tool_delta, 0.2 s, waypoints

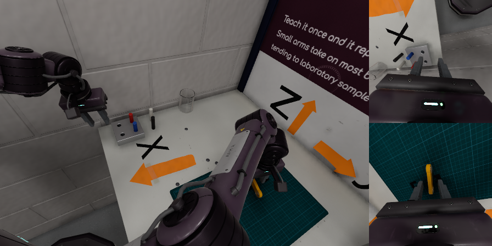R 293 554 280, 17 99 0, -97 17 -19, 38. L -243 444 411, 12 98 14, -97 15 -18, 38. Camera 1378, 6 72 69, 100 -9 0

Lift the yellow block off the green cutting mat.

R500501516500500500500 L500500500
